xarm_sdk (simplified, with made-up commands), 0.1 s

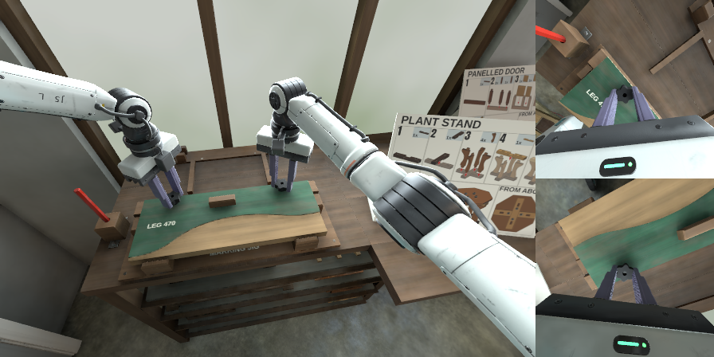R 576 10 87, 0 0 -100, 29 96 0, 35. L 498 300 88, 0 0 -100, 96 -27 0, 35. Base. Head 6 46. Camera 151 8 547, 69 7 -72, 10 -100 0
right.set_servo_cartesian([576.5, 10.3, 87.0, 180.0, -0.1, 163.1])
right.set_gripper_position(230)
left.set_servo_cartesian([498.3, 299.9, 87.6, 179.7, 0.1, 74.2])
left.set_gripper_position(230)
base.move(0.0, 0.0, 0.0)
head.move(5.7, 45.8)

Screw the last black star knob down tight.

right.set_servo_cartesian([576.2, 10.4, 87.2, 179.8, -0.1, 163.1])
right.set_gripper_position(164)
left.set_servo_cartesian([497.1, 299.7, 87.7, 179.7, 0.1, 45.6])
left.set_gripper_position(0)
base.move(-0.1, 0.1, 0.0)
head.move(5.6, 45.8)
